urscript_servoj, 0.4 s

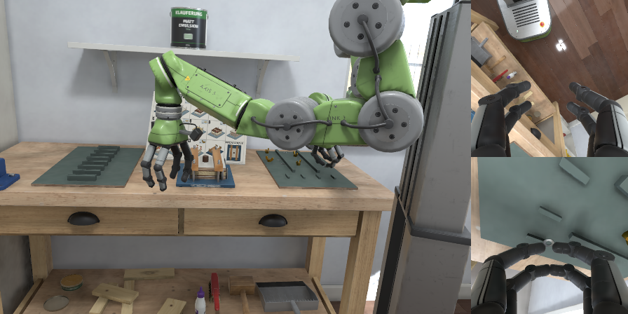R joints 68 -55 75 81 16 -109 3, 122 -516 936, -23 -30 -93, 79 -61 0, 9, tips 18 -13 131, 18 12 131, -18 6 129, -18 -6 129. L joints -10 -22 90 42 57 -143 -38, 482 127 1024, 0 -1 -100, 25 97 -1, 60, tips 18 38 147, 18 -38 147, -18 -38 146, -18 38 146. Torso joints 800. Base. Camera 107 893 1323, 26 -93 -27, -96 -28 6
servoj([1.1878, -0.9547, 1.3146, 1.4088, 0.2804, -1.9000, 0.0532]) # right
rq_move(237) # right
set_thumb([0.018, -0.013, 0.131]) # right
set_index([0.018, 0.012, 0.131]) # right
set_middle([-0.018, 0.006, 0.129]) # right
set_ring([-0.018, -0.006, 0.129]) # right
servoj([-0.1699, -0.3775, 1.5735, 0.7343, 0.9868, -2.4943, -0.6695]) # left
rq_move(135) # left
set_thumb([0.018, 0.038, 0.147]) # left
set_index([0.018, -0.038, 0.147]) # left
set_middle([-0.018, -0.038, 0.146]) # left
set_ring([-0.018, 0.038, 0.146]) # left
set_torso([0.800])
set_base([0.000, 0.000, 0.0000])

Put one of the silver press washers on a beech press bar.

servoj([0.9786, -0.6070, 1.4212, 1.0188, 0.3604, -2.1381, 0.4088]) # right
rq_move(255) # right
set_thumb([0.018, -0.009, 0.129]) # right
set_index([0.018, 0.006, 0.128]) # right
set_middle([-0.018, 0.004, 0.128]) # right
set_ring([-0.018, -0.003, 0.129]) # right
servoj([-0.1688, -0.3783, 1.5729, 0.7359, 0.9866, -2.4936, -0.6711]) # left
rq_move(134) # left
set_index([0.018, -0.038, 0.146]) # left
set_base([0.000, 0.000, -0.0002])
